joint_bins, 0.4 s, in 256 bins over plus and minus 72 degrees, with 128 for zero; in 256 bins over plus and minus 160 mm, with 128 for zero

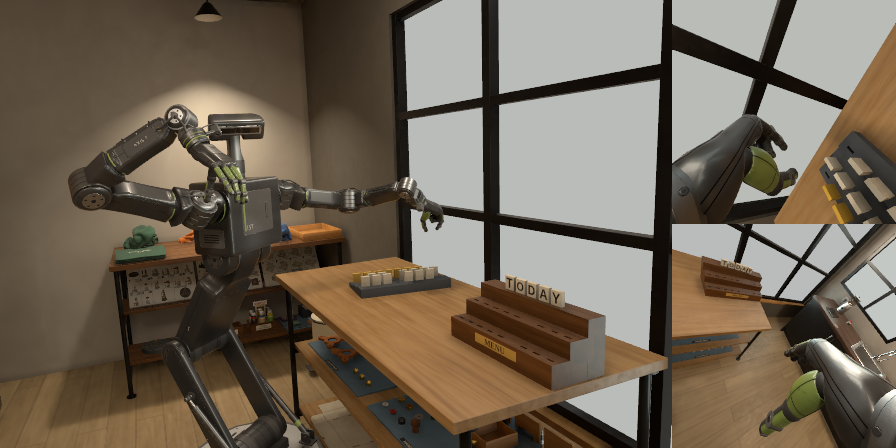R joints 44 111 0 119 112 -87 27, 303 -387 466, 0 0 -100, 100 0 0, 96, tips 15 -12 123, 21 106 124, 4 106 125, -13 107 122, -28 104 102. L joints 65 61 -53 83 29 -92 38, 528 555 240, -21 40 -89, -80 -59 -7, 18, tips 15 -24 124, 15 -70 125, 7 -43 74, -10 -40 65, -21 -39 59. Torso joints 454. Base. Camera 1111 -1309 566, -47 87 -15, 88 47 -6

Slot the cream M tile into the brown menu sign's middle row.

128 128 128 128 128 128 128 255 128 128 128 128 128 128 128 128 128 128 128 128 128 128 128 113 155 134 140 163 181 80 47 128 128 128 128 128 128 128 128 128 128 128 128 128 128 128 128 128 128 128
